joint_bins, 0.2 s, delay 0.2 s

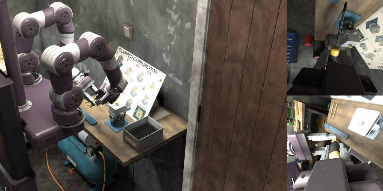R joints -8 -7 83 82 75 46 -87, 333 5 196, -1 70 -71, 48 -63 -62, 30. L joints -3 13 59 116 -54 -51 153, 332 37 176, 34 -64 -69, 94 25 22, 42. Torso joints 860. Base. Camera -500 -1341 1255, 53 64 -55, 77 -63 0

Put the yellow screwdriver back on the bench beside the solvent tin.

128 128 128 128 128 128 128 1 128 128 128 128 128 128 128 115 128 128 128 128
